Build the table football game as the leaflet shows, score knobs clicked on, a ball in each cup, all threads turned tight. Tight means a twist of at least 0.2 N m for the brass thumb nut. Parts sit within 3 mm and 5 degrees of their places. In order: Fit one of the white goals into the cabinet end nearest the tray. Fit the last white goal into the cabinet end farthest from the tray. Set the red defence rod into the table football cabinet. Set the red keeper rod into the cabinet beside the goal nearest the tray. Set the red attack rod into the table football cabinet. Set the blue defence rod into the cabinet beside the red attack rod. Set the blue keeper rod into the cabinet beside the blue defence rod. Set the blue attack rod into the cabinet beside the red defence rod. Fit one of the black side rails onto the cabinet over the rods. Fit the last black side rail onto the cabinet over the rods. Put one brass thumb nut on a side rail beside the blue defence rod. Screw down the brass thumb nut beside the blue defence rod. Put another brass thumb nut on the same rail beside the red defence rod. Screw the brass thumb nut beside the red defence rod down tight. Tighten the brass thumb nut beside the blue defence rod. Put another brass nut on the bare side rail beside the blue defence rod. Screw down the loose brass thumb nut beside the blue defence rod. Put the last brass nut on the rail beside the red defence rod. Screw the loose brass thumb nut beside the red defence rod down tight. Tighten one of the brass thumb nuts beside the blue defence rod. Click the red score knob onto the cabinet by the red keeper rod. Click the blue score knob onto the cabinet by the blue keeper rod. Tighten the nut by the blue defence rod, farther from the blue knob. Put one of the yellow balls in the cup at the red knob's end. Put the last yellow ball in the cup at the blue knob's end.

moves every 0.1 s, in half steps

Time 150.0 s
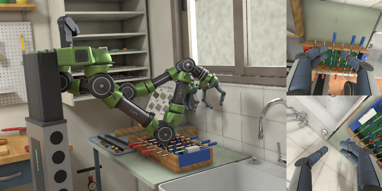C507 R585568638527596506407525526030t500476645i512523646m488523646e517596632 L564583702500600499550500413032t500525645i512476647m488476647e473554712

L496498501502500499500
hold
hold
hold
R497494500 L496494498
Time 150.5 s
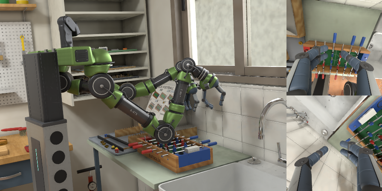C507 R585568638527596506407525526030t500476645i512523646m488523646e518596632 L564583702500600500550500413032t500525645i512476647m488476647e473554712

R497486500e501488502 L496486501e501480502
R497474500e500476500 L496472501e501466502
R496458501e498460501 L496458501e501452502
R496446501e501450502 L494446500e501442502
R496434501e507440502 L494436500e503434500
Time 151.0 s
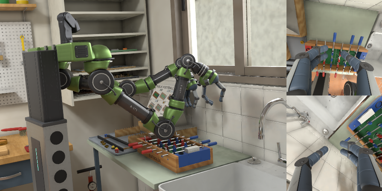C507 R585562638527596506407525526030t500476645i512523646m488523646e518590632 L564576702500600500550500413032t500525645i512476647m488476647e473548712

R496434501e507440502 L494436500e503434500
R497438500e504442502 L496440501e503436500
R497446500e500446500 L496446501e501438502
R497446500e498448501 L496446501e501438502
R496446501e498448501 L494446500e501438502
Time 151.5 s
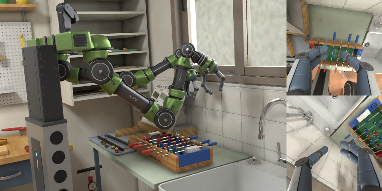C507 R586549638527596506407525526030t500476645i512523646m488523646e519578633 L564564702500600500550500413032t500525645i512476647m488476647e473536712

R496444501e498446501 L494444500e501438502
R496442501e501444502 L494442500e501436502
R496442501e501446502 L494442500e501436502
R497444500e500448500 L496446501e501438502
R497446500e500448500 L496446501e501440502
